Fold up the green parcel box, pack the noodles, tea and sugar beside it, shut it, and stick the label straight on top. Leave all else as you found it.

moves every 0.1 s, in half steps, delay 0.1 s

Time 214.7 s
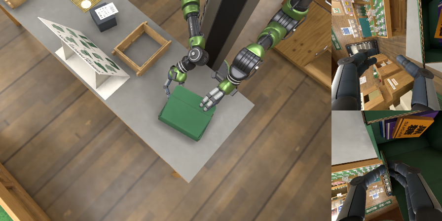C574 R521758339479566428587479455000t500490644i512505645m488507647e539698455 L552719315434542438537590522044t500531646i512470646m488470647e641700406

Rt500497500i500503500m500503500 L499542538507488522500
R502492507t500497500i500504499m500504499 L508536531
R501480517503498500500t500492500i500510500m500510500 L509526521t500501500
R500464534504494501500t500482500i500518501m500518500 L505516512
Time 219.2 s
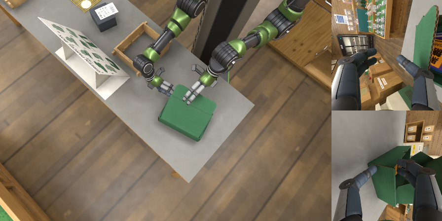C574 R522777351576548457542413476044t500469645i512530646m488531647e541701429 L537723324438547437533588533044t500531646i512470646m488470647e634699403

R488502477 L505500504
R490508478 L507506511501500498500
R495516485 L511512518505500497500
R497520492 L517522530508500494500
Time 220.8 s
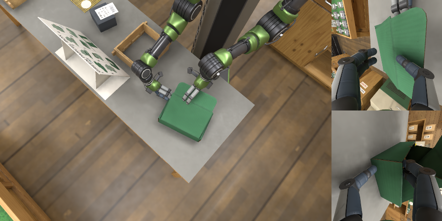C574 R520782346576549457542413476043t500469645i512530647m488528646e536701424 L541747333462585462559553560041t500528644i512470646m488470647e621694394

R500486503 L498522490488500511500t500507502
R499476502m500506501 L500510494487500512500t500509502
R499470504m500509501 L503504497489500509500t500511503
R499470507m500510501 L501498498
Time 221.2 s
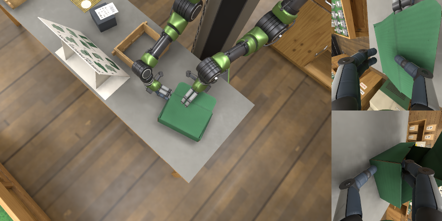C574 R521781346576549458543413475040t500469645i512528646m488524646e537701425 L540749331460583460558556559040t500527644i512470646m488470647e622694394

R505478515i500502500m500508501 L501492498t500506501
R504484527m500507501
R494488537m500507501
R475490539499500502500 L503500503t500501500
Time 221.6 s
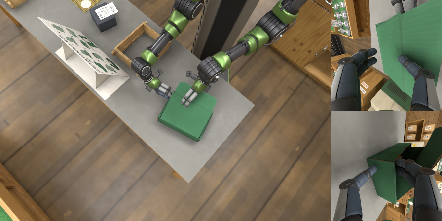C574 R520777348576549457542413476044t500469645i512529647m488530646e539701427 L540749331459581458557559558048t500535646i512470646m488470647e623695395

R453490528499500504500t500504500i500496500m500498500 L503504503
R430488490501500511500t500505500i500495500m500496500 L503508503t500499500
R412488449503500518500i500495500m500495500 L502512501499500502500t500499500
R403488407505500522500t500504500i500496500m500495500 L502512501t500499500
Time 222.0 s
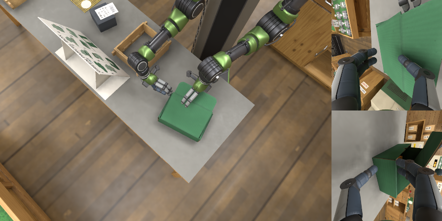C574 R513776351575551457545414476039t500472645i512526647m488530647e536701425 L541749331458581458556559557047t500534646i512470646m488470647e623695395

R401488379505500528500m500495500 L502510501t500499500
R412494359505500525500m500495500
R430502351503502521500t500505499i500496499m500496499
R466512352t500501500i500499500m500498500
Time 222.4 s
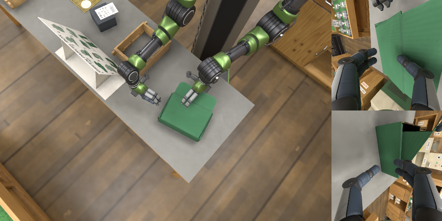C574 R499775336568560458554420474032t500475645i512523646m488525647e527699414 L540751331458580458556560557044t500532646i512470646m488470647e624695396

R502520362501502508500m500499500 Lt500501500
R548526386i500501500
R579526410i500501500 Lt500501500
R589522436
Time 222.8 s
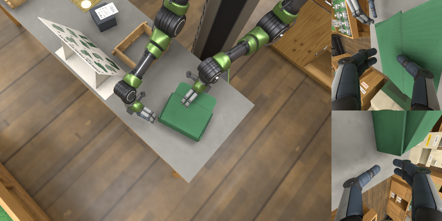C574 R497779312565564459558423473029t500477645i512522646m488523647e517690393 L540751331458580458556560557044t500531646i512470646m488470647e624695396

R576516457 Lt500501500
R550510475
R528504489
hold
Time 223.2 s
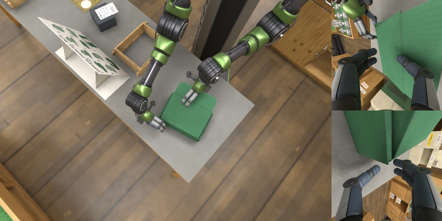C574 R508781305564564458559424473029t500477645i512523646m488523647e519689390 L541751331458580458556560557044t500531645i512470646m488470647e624695396

hold
hold
R502482504
R500464506500500497500
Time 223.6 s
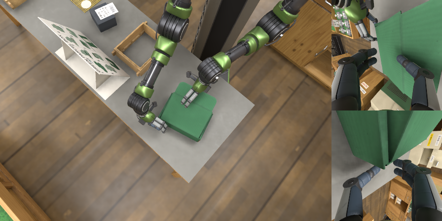C574 R509781305564564458559424473029t500477645i512523646m488523647e520690390 L540751331458580458556560557044t500531645i512470646m488470647e624695396

R501432508500500494500
R498406514501498490500
R497394531499498486500 Lt500500501
R496394554500498482500
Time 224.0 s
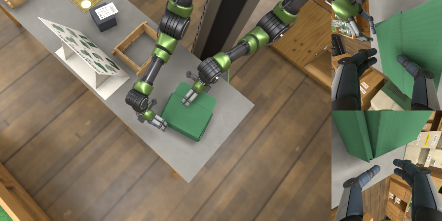C574 R508770306567562458556422473029t500477645i512523646m488523647e522693396 L540751331458580458556560557044t500531646i512470646m488470647e624695396

R497410590499498473500
R498428619500498466500
R501446643500498460500 Lt500501500
R510460655501498456500
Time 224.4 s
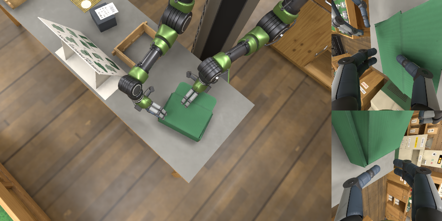C574 R508757322575551459543414473029t500477645i512523646m488523647e525697408 L540751331458580458556560557043t500531646i512470646m488470647e624695396

R527476660502498452500 Lt500501499
R544490655502498449500
R560500643500498450500
R570506625499498455500
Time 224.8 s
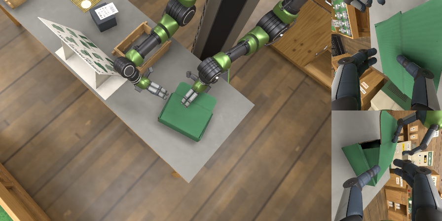C574 R513754345586531459520406472029t500477645i512523646m488523647e531700420 L540751331458580458556560557044t500531645i512470646m488470647e624695396

R571508589500498466500 Lt500501500
R565510556501498474500
R549506526
R532504509
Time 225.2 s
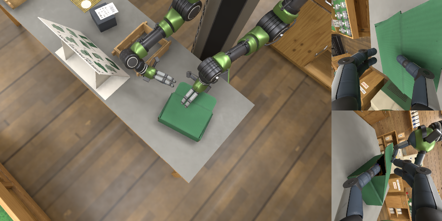C574 R522755356590517460506404472029t500477645i512523646m488523647e536701425 L540751331458580457556560557044t500531645i512470646m488470647e624695396

R520502501
hold
Lt500501501
R502498501
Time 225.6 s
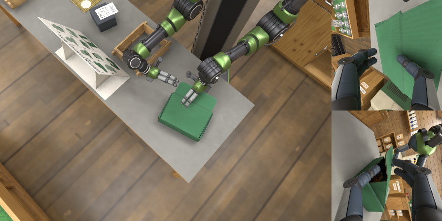C574 R525756357590516460504404472029t500477645i512523646m488523647e538701426 L540751331458580458556560557044t500531645i512470646m488470647e624695396

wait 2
R508500499
R517502496t500504500i500497500m500496500
R529502491501500498500i500496500m500495500
R536504489t500504500i500496500m500495500 Lt500501500
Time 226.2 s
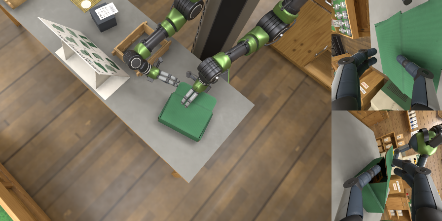C574 R526756356590516460504404472026t500478645i512522646m488522647e538701427 L540751331458580458556560557044t500531646i512470646m488470647e624695396

R536504489504500498500t500504500i500496500m500495500
R529504491t500504500i500496500m500495500
R521502494t500504500i500496500m500495500
R513500498t500504500i500496500m500495500
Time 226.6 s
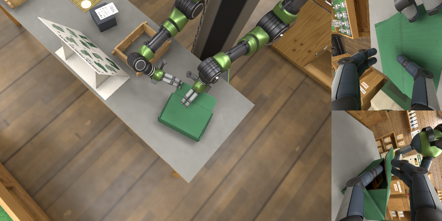C574 R531757354591516461504405470015t500484645i512516646m488515647e539701428 L540751331458580458556560557044t500531646i512470646m488470647e624695396

Rt500504500i500496500m500495500
Rt500504500i500496500m500495500
Rt500504500i500496500m500495500
Rt500504500i500496500m500495500
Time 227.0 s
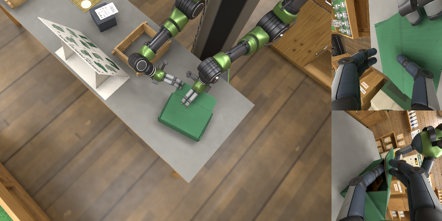C574 R532757354591516461503405470006t500488645i512512646m488510647e539701428 L540751331458580458556560557044t500531646i512470646m488470647e624695396

Rt500504500i500496500m500499500 Lt500502500
Rt500504500i500496500
Rt500499500i500496500
Rt500501500i500499500m500498499
Rt500513494i500491496m500488495
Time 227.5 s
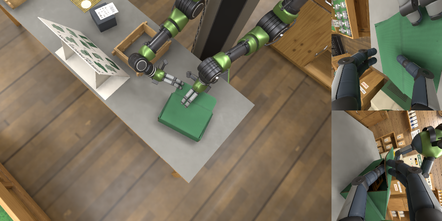C574 R532757354591516461503405470002t500490646i512508647m488509647e539701428 L540751331458580458556560557044t500532645i512470646m488470647e624695396

Rt500525486i500483491m500480490 Lt500501500
Rt500531479i500476486m500474486
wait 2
L502494501
R502498501499500502500t500529481 L501488498
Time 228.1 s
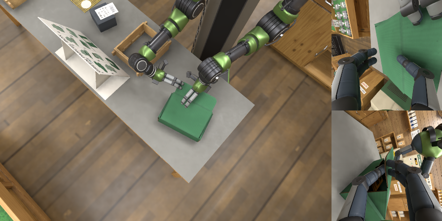C574 R532757354591515460503405470000t500493644i512507646m488507646e539701428 L540751331458580458556560557044t500531645i512470646m488470647e624695396

L500476497
R500496500495500503500 L500468497t500499500
R498492499490500505500 L503464503500498500500
R498488496485500508500 L505464507501498498500
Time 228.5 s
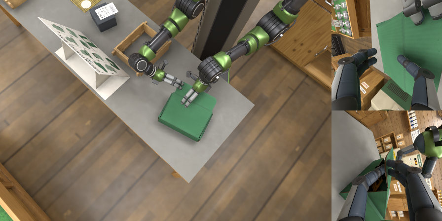C574 R532757354590515460503404471000t500493644i512507646m488507646e540701428 L540748331458580458556560557045t500532645i512470646m488470647e623695395

R497484495480500512500 L508468512503498497500
R495484490473500516500 L510472516503500497500
R495484490469500518500 L511478518504500495500
R495486488465500523500 L511484518504500495500
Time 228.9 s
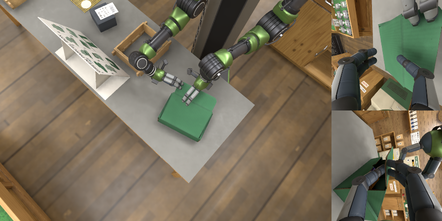C574 R531755353590516459509402482000t500493645i512508646m488506646e542701430 L541743332459581458556558558044t500531645i512470646m488470647e624695396

R493488486461500524500i500475486m500478487 L510492516505500494500
R493492484457502526500 L510500516506500492500
R495498485451502527500 L508506512508500494500
R493502486448502530500m500479489 L508512509508500494500
